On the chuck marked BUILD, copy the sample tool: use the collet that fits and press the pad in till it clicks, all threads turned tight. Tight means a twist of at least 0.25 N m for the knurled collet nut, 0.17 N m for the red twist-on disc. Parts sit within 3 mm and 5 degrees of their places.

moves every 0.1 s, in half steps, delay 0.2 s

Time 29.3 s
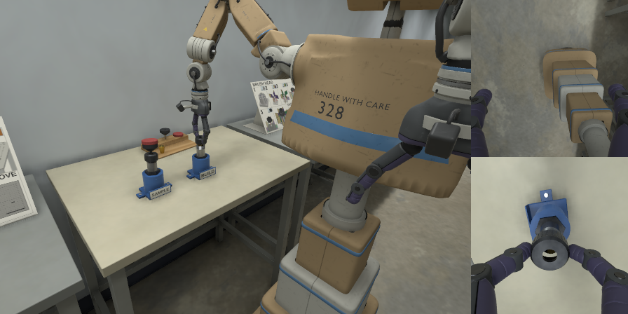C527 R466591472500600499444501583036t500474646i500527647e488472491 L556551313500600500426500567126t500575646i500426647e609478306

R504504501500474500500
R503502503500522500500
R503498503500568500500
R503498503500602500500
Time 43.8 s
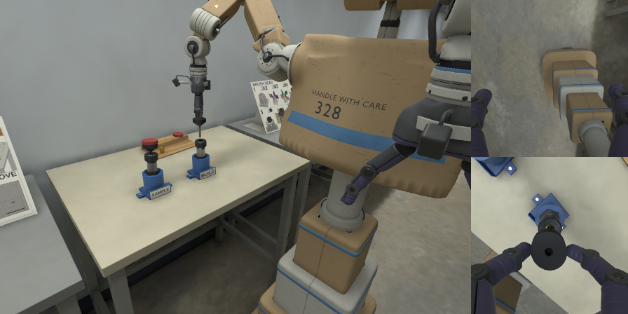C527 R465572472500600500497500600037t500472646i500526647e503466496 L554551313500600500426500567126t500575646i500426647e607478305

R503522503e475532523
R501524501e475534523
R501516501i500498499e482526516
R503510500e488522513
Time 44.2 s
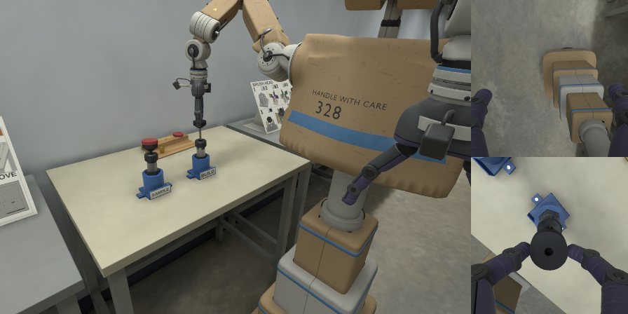C527 R465575472500600499497501600038t500472647i500526647e501469499 L555551313500600500426500567126t500575646i500426647e607477305

R506506500e489520512
Rt500503499i500496499
R503500500t500505498i500491498
R503498500t500508498i500488497
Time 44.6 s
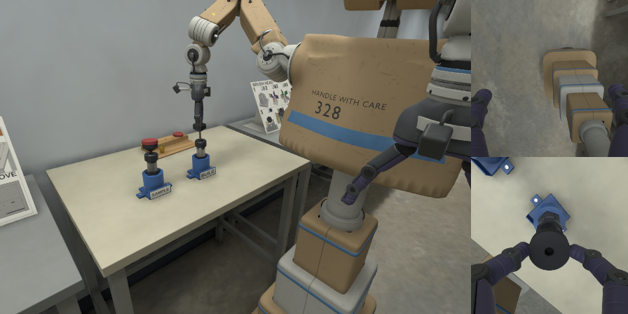C527 R465577472500600500497500600041t500471647i500528647e499474502 L555551313500600500426500567126t500575646i500426647e608478305

Rt500510497i500484496
Rt500512497i500482495
Rt500513497i500481495
R504496501
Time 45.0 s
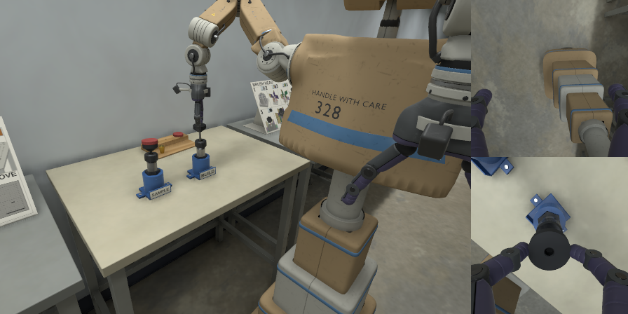C527 R465578472500600500497500600042t500470646i500528647e498474502 L554551313500600500426500567126t500575646i500426647e607477305

hold
hold
hold
R506510500t500518495i500473491
R508524500501500499500t500522493i500468488
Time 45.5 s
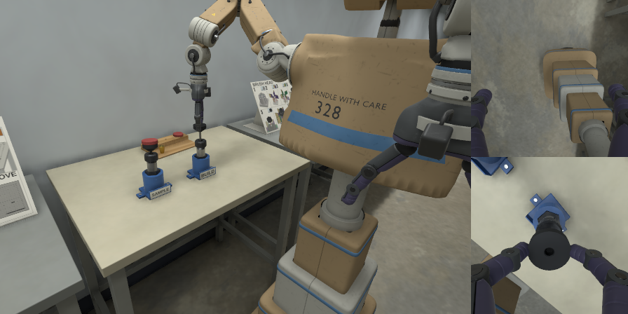C527 R465578472500600500497500600042t500470646i500529647e498474503 L555551313500600500426500567126t500575646i500426647e607477305

R506530500t500523492i500467487
R503528500
R503524500
R506518500
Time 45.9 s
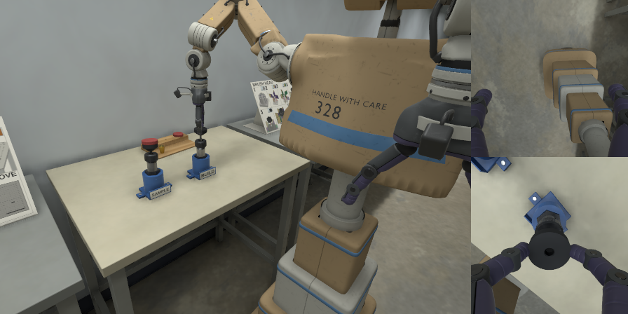C527 R466582472501600500497500600041t500471646i500528647e495476503 L554551313500600500426500567126t500575646i500426647e607477305

R506514500
R504518501
R503518503
R503516503
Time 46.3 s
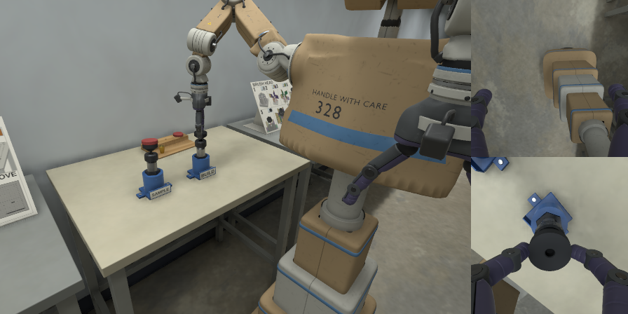C527 R466585472500600500497500600040t500472646i500529646e493479503 L555551312500600500426500567126t500575646i500426647e607477305

R503508503
R503500503
R503494503
R504490501
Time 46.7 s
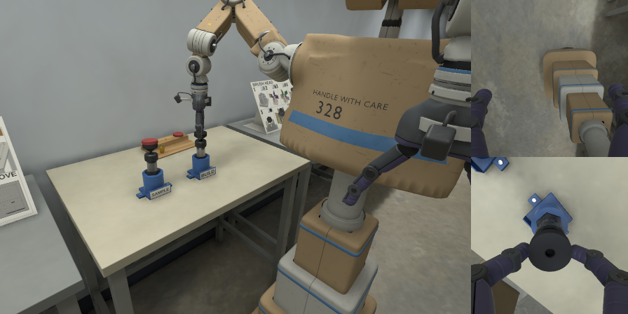C527 R466586472500600500497500600040t500472645i500529646e493479503 L555551312500600500426500567126t500575646i500426647e607478305

R504490501
hold
hold
R503494500t500517495i500475492
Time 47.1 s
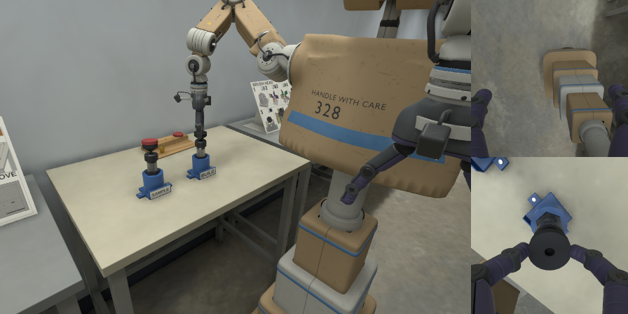C527 R466585472501600500497500600041t500471646i500528646e493478503 L554551313500600500426500567126t500575646i500426647e607477305

R503496500t500506499i500491498
R503498500t500499500i500501500
R504500501500496500500t500497500i500503500
R504508501500480500500t500495500i500505500
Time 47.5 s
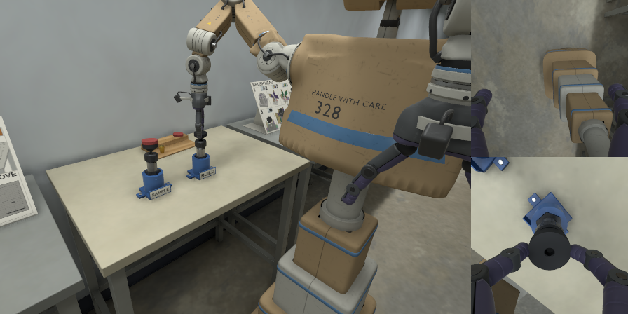C527 R466585472501600500497500600042t500470646i500529647e493478503 L555551313500600500426500567126t500575646i500426647e608477305

R503516500500460500500t500495500i500505500
R503520500500440500500
R503522500499426501500i500502500
R504522501499420501500
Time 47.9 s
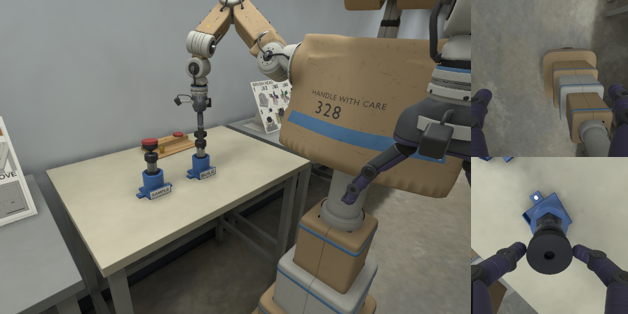C527 R466588472501600500478500598052t500465646i500534647e492480503 L555551313500600500426500567126t500575646i500426647e607477305

R504520499500418500500
R504516499500424500500
R503512500500436500500
R503506500499462501500
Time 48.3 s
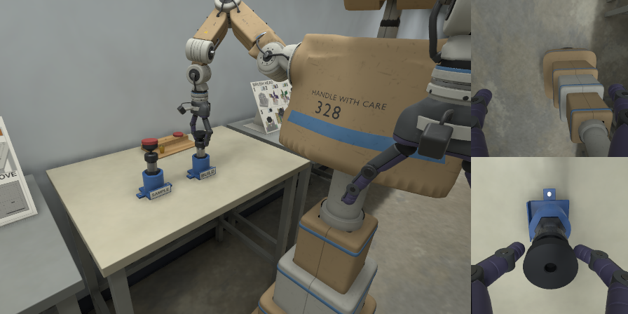C527 R466593472501600500429500570054t500464646i500535647e489483503 L555551313500600500426500567126t500575646i500426647e608477305

hold
hold
hold
Rt500505500i500495500
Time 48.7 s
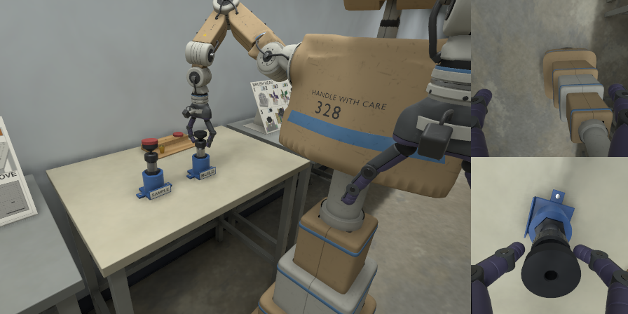C527 R466594472500600500414500552054t500464646i500535647e488484504 L555551313500600500426500567126t500575646i500426647e608477305

hold
Rt500505500i500495500
Rt500505500i500495500
Rt500505500i500495500
Rt500505500i500495500
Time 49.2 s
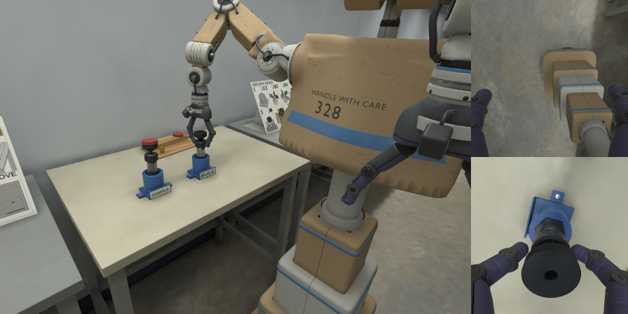C527 R466594472500600500415500552046t500469646i500531647e488484504 L554551313500600500426500567126t500575646i500426647e608477305

Rt500505500i500501500
Rt500502499i500496499
Rt500506498i500490497
Rt500509497i500482495
R501498501500520500500t500510497i500482495
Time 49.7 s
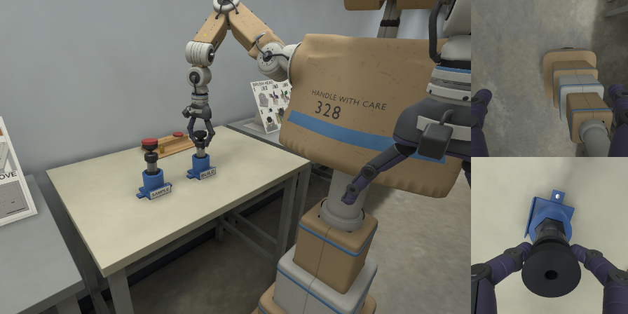C527 R466594472500600500415500552039t500474646i500529647e488484504 L554551313500600500426500567126t500575646i500426647e608477305

R501496501500556500500t500511497
R501496501500588500500
R501496501501608501500
R503496500501618501500
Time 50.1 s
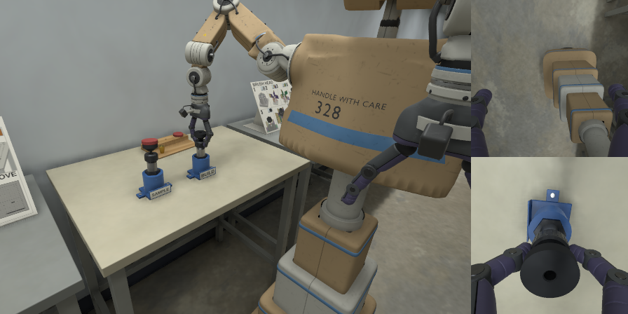C527 R466594472500600500431500572037t500474646i500527646e488484504 L554551313500600500426500567126t500575646i500426647e608477305

R504498501501620501500
R504498501500624500500
R504496501500624500500
R504496501500622500500
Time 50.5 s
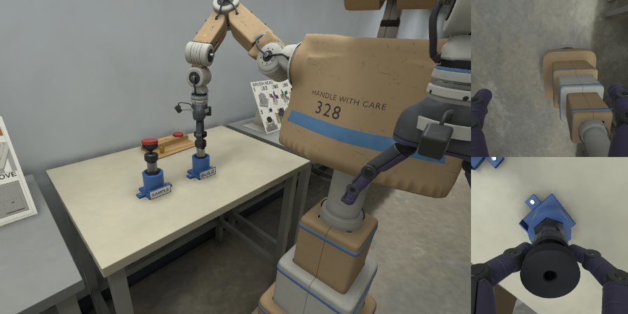C527 R466594472500600500507500600036t500474646i500527646e488485504 L554551313500600500426500567126t500575646i500426647e608477305

R504496501501622501500
R504496501501622501500
R503498500500624500500
R503498500500622500500
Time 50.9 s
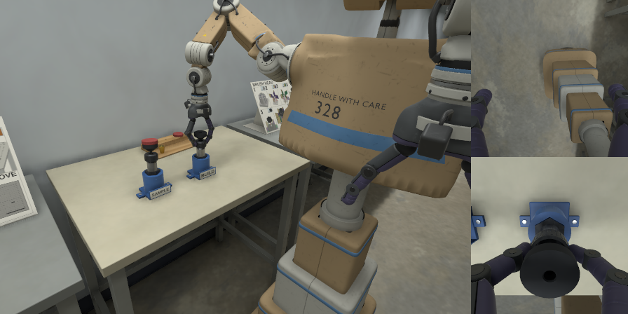C527 R466594472500600500581500559036t500474646i500527646e488485504 L554551313500600500426500567126t500575646i500426647e608477305

R503496500500622500500
R504496501500624500500
R504498501500622500500
R504496501500620500500
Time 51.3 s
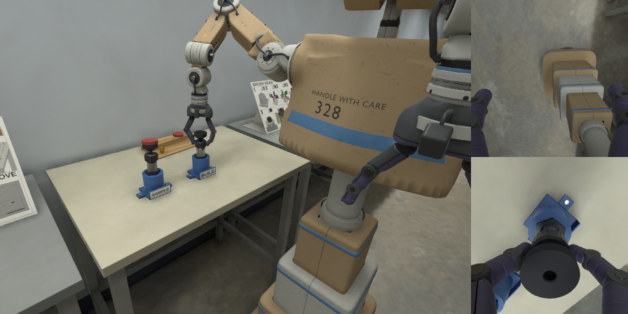C527 R465594472500600500597500476036t500474646i500527646e488486504 L554551313500600500426500567126t500575646i500426647e608477305

R503496500500622500500
R503498500500624500500
R503496500500624500500
R504496501500624500500
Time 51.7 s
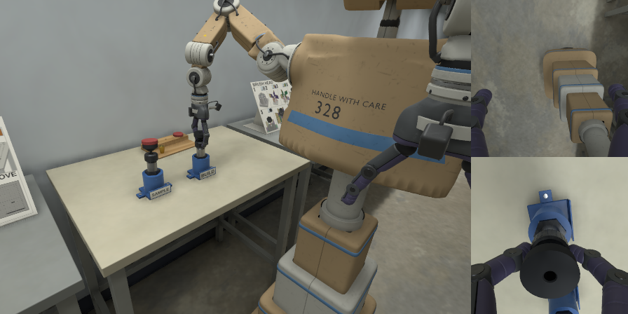C527 R466594472500600500546500411036t500474646i500527646e488486505 L554551313500600500426500567126t500575646i500426647e608477305

R504498501500624500500
R503498500500624500500
R503496500500624500500
R503496500501622501500
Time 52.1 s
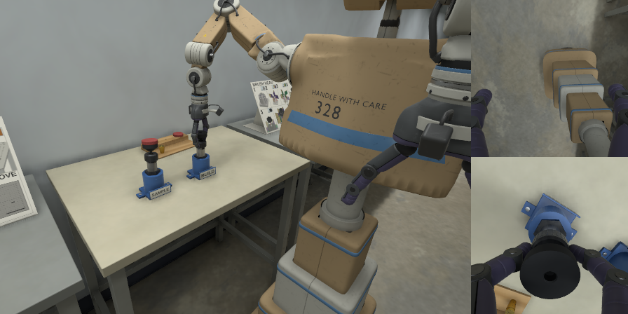C527 R466595472500600500461500408036t500474646i500527646e488486505 L554551313500600500426500567126t500575646i500426647e608477305

R503496500501622501500
R503496500500614500500
R503498500499598501500
R504496501500572500500
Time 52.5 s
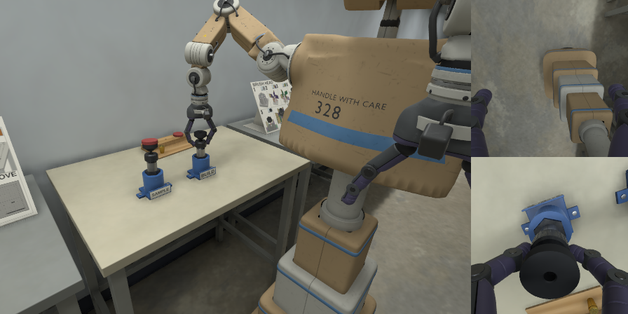C527 R466595472500600501405501469036t500474646i500527646e488487505 L554551313500600500426500567126t500575646i500426647e608477305

R504496501500536500500
hold
hold
hold
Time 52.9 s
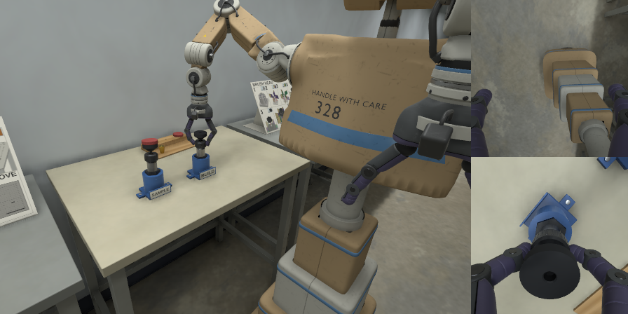C527 R466595472501600500401501511036t500474646i500527646e488487506 L554551313500600500426500567126t500575646i500426647e608477305

R503496500501498501500t500506498i500492498
R503496500501496501500t500499500i500499500
R503496500500492500500t500498500i500502500
R501496501500484500500t500496500i500504500
R503498503500458500500t500494500i500505500
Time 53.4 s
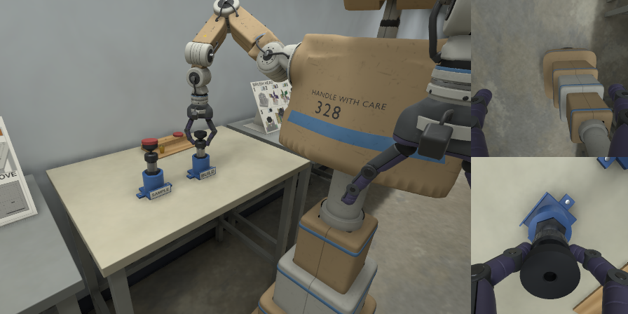C527 R466595472500600501401500510038t500473646i500527646e488487505 L554551313500600500426500567126t500575646i500426647e608477305

R504498501499430501500i500505500
R503496500499406501500i500502500
R503496500500392500500i500501500
R503498500500386500500
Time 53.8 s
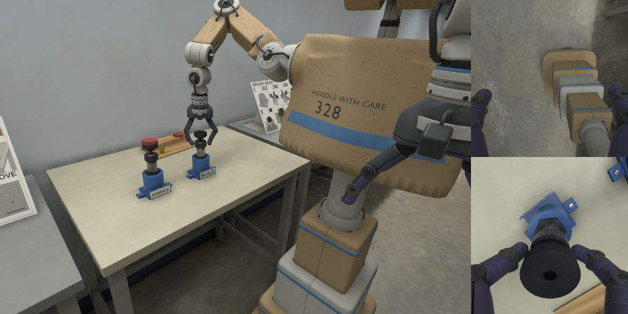C527 R466595472500600500402500482048t500467646i500532647e488487505 L554551313500600500426500567126t500575646i500426647e608477305

R503498500500384500500
R503496500500384500500
R503496500500384500500
R503498500500386500500
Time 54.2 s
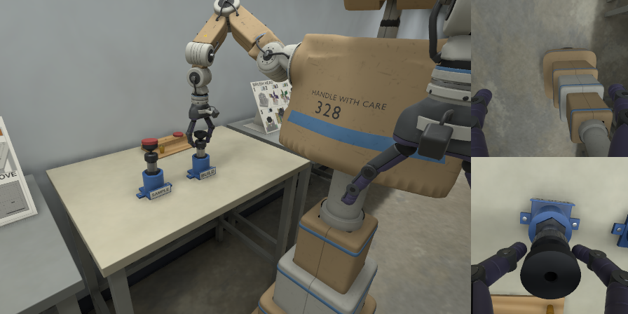C527 R466595472500600500443500418050t500466646i500533646e488486505 L554551313500600500426500567126t500575646i500426647e607477305

R501498501500384500500
R503498500501384501500
R504496501501386501500
R504496501501384499500
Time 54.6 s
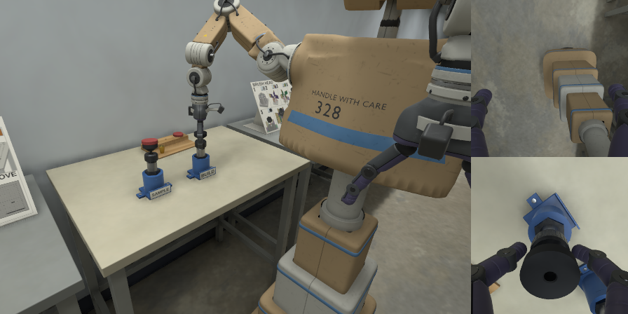C527 R465595472500600500522500402050t500466646i500533646e488486505 L555551313500600500426500567126t500575646i500426647e607477305

R503496500501384499500
R501498499500386500500
R503498500500386500500
R503496500500384500500
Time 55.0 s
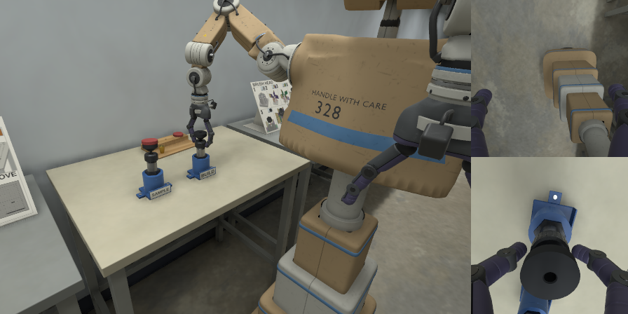C527 R466594472500600501586500449050t500466646i500533646e488486504 L555551313500600500426500567126t500575646i500426647e608477305

R503496500500384500500
R503496500500384500500
R503498500500386500500
R503498500500398500500
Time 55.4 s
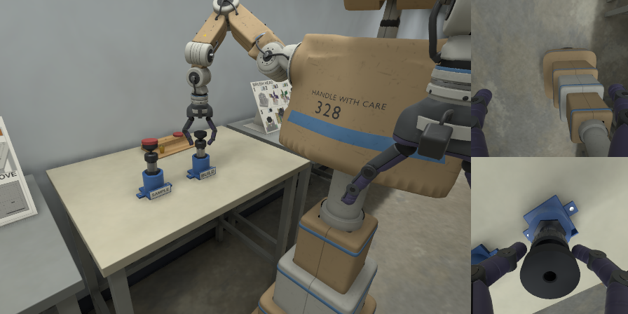C527 R465594472500600500596500528050t500466646i500533646e487485504 L554551313500600500426500567126t500575646i500426647e608477305

R504498501500416500500
R504496501500450500500
hold
R503496500
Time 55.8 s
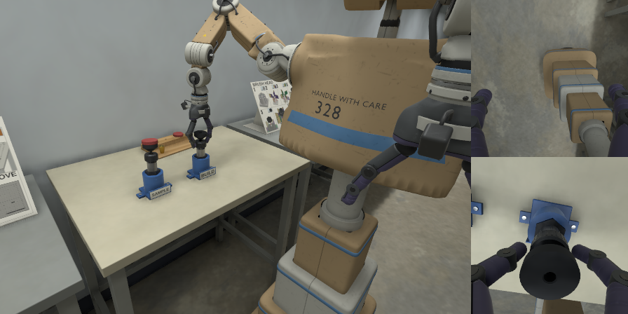C527 R466595472500600500554500584050t500466646i500533646e487485504 L554551313500600500426500567126t500575646i500426647e608477305

hold
Rt500505500i500495500
hold
Rt500505500i500495500
Rt500505500i500495500
